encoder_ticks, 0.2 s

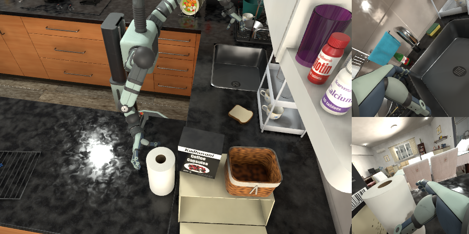R joints 151 37 -83 123 -50 56 53, 257 -684 123, 86 -38 -35, -40 -91 1, 81, tips 13 -31 89, 18 110 90, 3 110 91, -11 111 88. L joints 142 42 39 80 51 -17 -51, 600 347 182, 0 0 -100, -100 0 0, 81, tips 13 10 103, 18 -89 104, 3 -89 105, -11 -90 102. Torso joints 669. Camera 425 -1215 995, -9 66 -75, 99 15 2
3768,2471,1105,3445,1484,2685,2649,81,13,-31,89,18,110,90,3,110,91,-11,111,88,3661,2528,2493,2955,2630,1850,1465,81,13,10,103,18,-89,104,3,-89,105,-11,-90,102,669

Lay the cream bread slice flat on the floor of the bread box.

3770,2465,1120,3439,1536,2683,2697,81,13,-31,89,18,110,89,3,110,91,-11,111,88,3660,2528,2493,2955,2629,1850,1465,81,13,10,103,18,-89,104,3,-89,105,-11,-90,102,669
